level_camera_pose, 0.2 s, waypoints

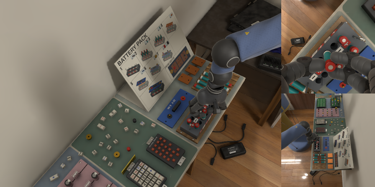R 179 992 538, -9 100 -1, -100 -9 -5, 5, tips 0 -15 158, 15 13 160, -15 11 160. Base. Camera 1092, -8 83 55, 100 9 0
R545748385491600499400491495005t500500500i500500500m500500500 B500500500

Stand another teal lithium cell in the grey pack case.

R545749385491600499401491495000t500506497i500495498m500496498
